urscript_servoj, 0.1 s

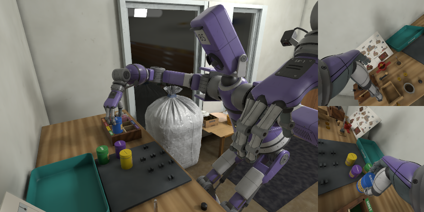R joints 133 52 -88 88 102 -62 -12, 607 -186 160, 0 0 -100, 68 73 0, 43, tips 15 16 124, 24 74 125, 6 74 125, -10 42 56. L joints 125 73 -30 93 80 -115 13, 436 442 359, 0 0 -100, -100 0 0, 96, tips 15 12 123, 21 -106 124, 4 -106 125, -13 -107 122. Torso joints 308. Base. Camera 700 628 528, -34 -87 -36, -93 37 -3
servoj([2.3172, 0.8990, -1.5355, 1.5309, 1.7796, -1.0904, -0.2008]) # right
rq_move(141) # right
set_thumb([0.015, 0.016, 0.124]) # right
set_index([0.024, 0.074, 0.125]) # right
set_middle([0.006, 0.074, 0.125]) # right
set_ring([-0.010, 0.042, 0.056]) # right
servoj([2.1903, 1.2659, -0.5310, 1.6168, 1.3993, -2.0121, 0.2203]) # left
rq_move(0) # left
set_thumb([0.015, 0.012, 0.123]) # left
set_index([0.021, -0.106, 0.124]) # left
set_middle([0.004, -0.106, 0.125]) # left
set_ring([-0.013, -0.107, 0.122]) # left
set_torso([0.308])
set_base([0.000, 0.000, 0.0000])

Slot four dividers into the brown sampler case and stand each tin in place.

servoj([2.3046, 1.0291, -1.5093, 1.5725, 1.8367, -1.1307, -0.3212]) # right
rq_move(180) # right
set_thumb([0.016, 0.035, 0.120]) # right
set_index([0.023, 0.064, 0.123]) # right
set_middle([0.006, 0.064, 0.122]) # right
servoj([2.1907, 1.2653, -0.5314, 1.6175, 1.3981, -2.0126, 0.2203]) # left
